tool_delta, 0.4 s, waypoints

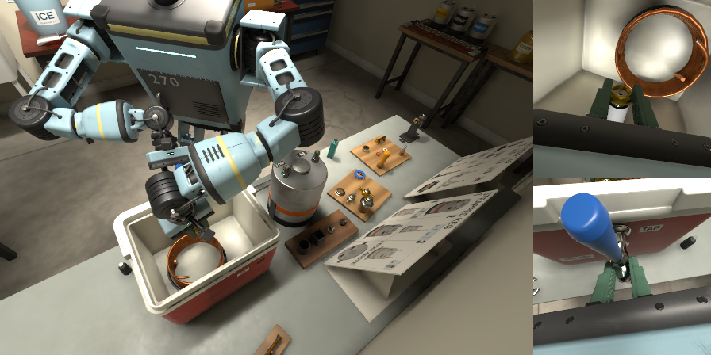R -227 625 471, 24 72 -65, -81 -22 -54, 21. L -140 617 341, 12 97 20, -80 22 -55, 28. Base. Camera 1542, 4 76 65, 100 -6 0

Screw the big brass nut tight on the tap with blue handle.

R499502502556499549479 L500498503426499512490 B500500500
